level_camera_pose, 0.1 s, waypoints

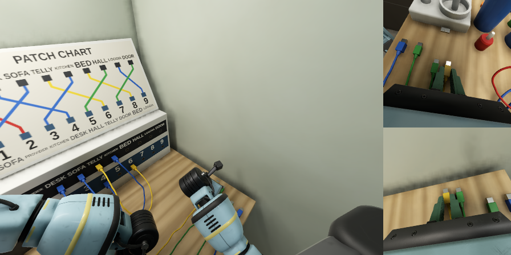R 95 576 429, 42 74 52, 76 2 -65, 15. L -211 575 76, -44 74 -51, -75 1 66, 15. Base. Head -22 34. Camera 602, 0 56 83, 100 0 0
R524644357542574552576502435015 L447644269456574449425501566015 B500500500 E500500

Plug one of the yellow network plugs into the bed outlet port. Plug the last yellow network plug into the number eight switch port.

R524630356543574552576501435000 L449630269456573448425501566000 E501501
